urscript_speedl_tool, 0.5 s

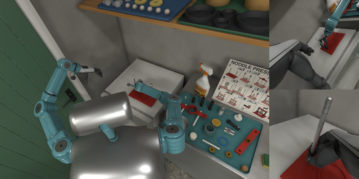R -138 991 862, -42 88 21, 41 -2 91, 14, tips 16 31 124, 25 60 126, 6 60 125. L -396 714 732, 0 100 0, -84 0 -54, 96, tips 15 12 123, 21 -106 124, 4 -106 125. Base. Camera 986, -12 76 64, 99 15 0

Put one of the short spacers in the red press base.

speedl(in_tool([-0.001, 0.000, 0.001, 0.00, 0.00, 0.00]), a=5) # right
rq_move(211) # right
set_thumb([0.000, -0.025, 0.006]) # right
set_index([0.002, 0.013, 0.003]) # right
set_middle([0.000, 0.017, 0.006]) # right
speedl(in_tool([0.000, 0.000, 0.000, 0.00, 0.00, 0.00]), a=5) # left
rq_move(0) # left
set_thumb([0.000, 0.000, 0.000]) # left
set_index([0.000, 0.000, 0.000]) # left
set_middle([0.000, 0.000, 0.000]) # left
set_base([0.000, 0.000, 0.000])
